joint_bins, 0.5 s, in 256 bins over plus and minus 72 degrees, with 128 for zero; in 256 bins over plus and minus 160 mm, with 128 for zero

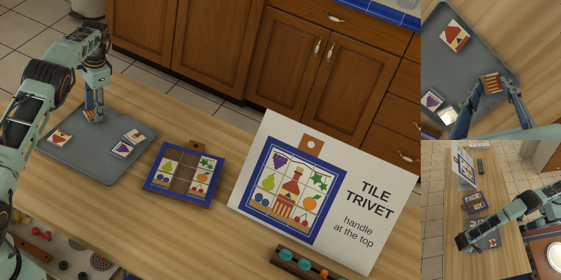R joints -22 76 4 34 -4 70 -133, 670 271 32, -1 0 -100, 39 92 -1, 51. Torso joints 422. Base. Camera -316 -600 1223, 65 30 -70, 54 -83 14

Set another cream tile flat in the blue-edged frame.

133 113 128 148 129 124 131 86 128 128 128 128
